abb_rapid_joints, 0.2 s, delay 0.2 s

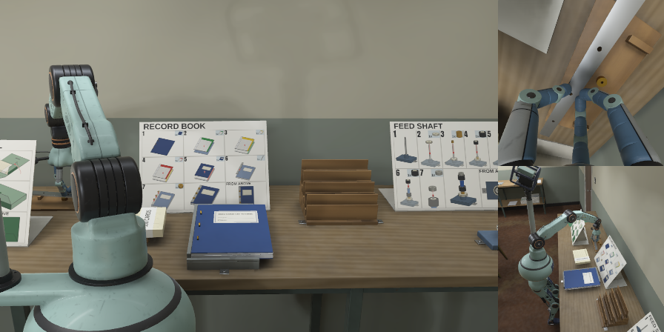R joints -25 57 59 -2 59 30, 594 282 60, 0 1 -100, 100 -8 0, 9, tips 0 -25 146, 5 3 146, -6 3 146. Torso joints 313. Base. Camera -915 -233 683, 94 -5 -34, -5 -100 1
MoveAbsJ [-24.8,57.4,58.6,-1.5,59.1,30.0], vmax, fine, tool0;
g_MoveTo 9.0;
Set_thumb [0.0,-25.0,145.6];
Set_index [5.4,2.5,145.8];
Set_middle [-6.1,2.5,145.5];
Set_torso [312.6];
Set_base [0.0,0.0,0.0];

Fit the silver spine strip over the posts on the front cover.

MoveAbsJ [-19.6,44.7,79.1,0.2,51.6,38.8], vmax, fine, tool0;
g_MoveTo 0.2;
Set_thumb [0.0,-18.1,142.7];
Set_index [-4.6,-2.6,139.3];
Set_middle [3.5,-2.5,139.2];
Set_base [0.0,-0.2,0.0];
